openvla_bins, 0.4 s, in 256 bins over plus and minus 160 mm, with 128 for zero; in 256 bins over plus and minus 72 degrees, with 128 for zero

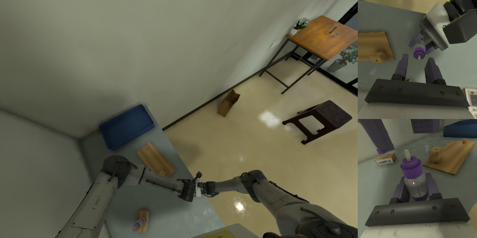R 37 446 822, -100 1 9, 3 -90 44, 38. L 37 403 740, 0 41 91, 54 77 -35, 40. Base. Camera 987, 0 -44 -90

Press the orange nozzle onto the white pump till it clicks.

128 128 128 128 128 128 2 106 107 134 136 101 57 109 128 128 128
